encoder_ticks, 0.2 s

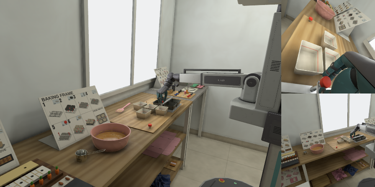R joints 2 83 175 37 -80 -87, 705 91 91, 0 0 -100, 18 98 0, 23, tips 15 28 122, 24 66 123, 6 67 123, -8 31 78, -18 32 70. Torso joints 686. Base. Camera -222 1418 570, 64 -72 -25, -74 -67 4
2071,2997,175,2474,1142,1057,23,15,28,122,24,66,123,6,67,123,-8,31,78,-18,32,70,686,0,0,2048

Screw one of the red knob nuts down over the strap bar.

2071,2997,175,2474,1142,1057,5,15,31,122,24,60,122,6,61,123,-8,31,77,-18,32,71,686,0,0,2048
